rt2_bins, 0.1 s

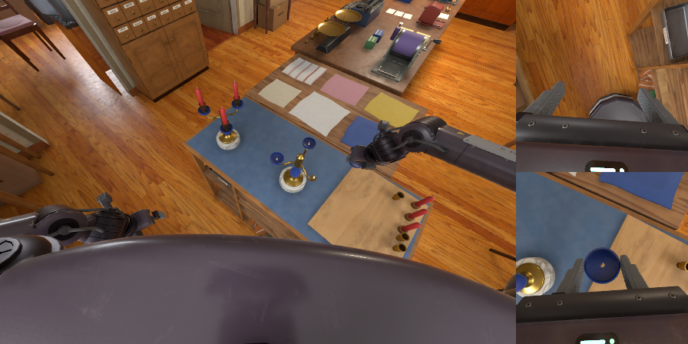R 525 -340 952, 39 -8 -92, -12 -99 3, 53. L 233 393 922, 25 18 -95, 57 -82 -1, 110. Base. Camera 119 5 1543, 48 4 -88, 8 -100 0

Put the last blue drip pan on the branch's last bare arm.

0 120 145 140 129 125 135 142 128 128 128 128 128 128 0 128 128 128
